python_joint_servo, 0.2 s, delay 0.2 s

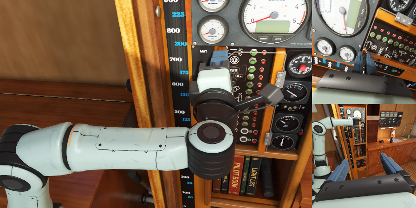R joints -43 -28 -57 95 44 88 78, 245 -287 1198, 34 94 -10, 93 -32 15, 94. L joints 100 -25 91 78 96 -83 10, 341 406 1304, 1 100 0, 17 0 -99, 12. Torso joints 253. Camera 357 -91 1639, -23 71 -66, 97 21 -11
right.servo_j([-0.750, -0.497, -0.995, 1.652, 0.769, 1.529, 1.354])
right.gripper.move(0.094)
left.servo_j([1.745, -0.438, 1.596, 1.356, 1.683, -1.447, 0.181])
left.gripper.move(0.012)
torso.move(0.253)

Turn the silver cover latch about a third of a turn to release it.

left.servo_j([1.745, -0.441, 1.593, 1.362, 1.679, -1.453, 0.165])
left.gripper.move(0.026)
